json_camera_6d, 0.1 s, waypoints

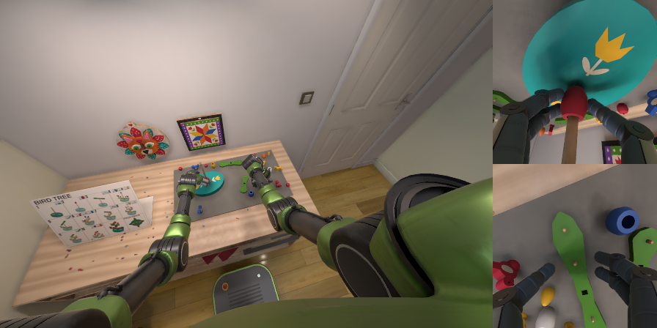R 94 128 1040, 0 60 80, -100 2 -1, 53, tips 0 -36 146, 12 34 146, -12 34 146. L -255 100 1033, 36 20 91, -77 -49 41, 28, tips 0 23 145, 12 -22 147, -12 -22 147. Base. Camera 963, 0 -60 -80
{"right": {"position": [0.094, 0.128, 1.040], "rotation": [0.023, 0.801, -0.598, -1.000, 0.018, -0.013], "gripper": 0.053, "thumb": [0.000, -0.036, 0.146], "index": [0.012, 0.034, 0.146], "middle": [-0.012, 0.034, 0.146]}, "left": {"position": [-0.255, 0.100, 1.033], "rotation": [-0.527, 0.850, 0.021, -0.769, -0.487, 0.414], "gripper": 0.028, "thumb": [0.000, 0.023, 0.145], "index": [0.012, -0.022, 0.147], "middle": [-0.012, -0.022, 0.147]}, "base": [0.000, 0.000, 0.000]}

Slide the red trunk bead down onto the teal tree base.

{"right": {"position": [0.094, 0.128, 1.040], "rotation": [0.024, 0.801, -0.598, -1.000, 0.016, -0.018], "gripper": 0.053, "thumb": [0.000, -0.036, 0.145], "index": [0.012, 0.035, 0.147], "middle": [-0.012, 0.035, 0.147]}, "left": {"position": [-0.255, 0.104, 1.039], "rotation": [-0.527, 0.850, 0.021, -0.770, -0.487, 0.412], "gripper": 0.014, "thumb": [0.000, 0.018, 0.143], "index": [0.012, -0.018, 0.145], "middle": [-0.012, -0.017, 0.146]}, "base": [-0.001, 0.000, 0.000]}
